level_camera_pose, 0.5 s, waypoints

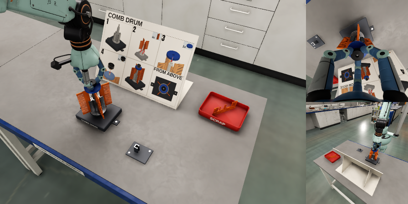R -209 528 580, 0 100 0, -9 0 100, 23, tips 0 -18 146, 18 7 146, -16 13 146. Base. Camera 704, 1 73 68, 100 -1 0
R448632395500600500491500600023t500500500i500500500m500500500 B500500500

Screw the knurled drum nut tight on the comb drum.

R448632395500600500579500562031t500534476i457481462m540472460
